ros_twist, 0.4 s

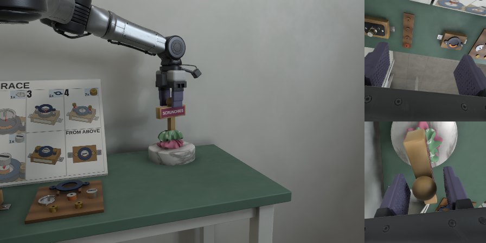R 540 -575 187, -1 1 -100, -91 -41 0, 50. L 446 87 332, 0 0 -100, 0 -100 0, 94. Camera -355 -331 298, 94 -30 -18, -30 -95 -1

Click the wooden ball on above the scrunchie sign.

right_twist: {linear: {x: -0.029, y: 0.019, z: 0.099}, angular: {x: 0.00, y: 0.00, z: 0.00}}
right_gripper: {position: 0.068}
left_twist: {linear: {x: 0.000, y: 0.000, z: 0.000}, angular: {x: 0.00, y: 0.00, z: 0.00}}
left_gripper: {position: 0.094}
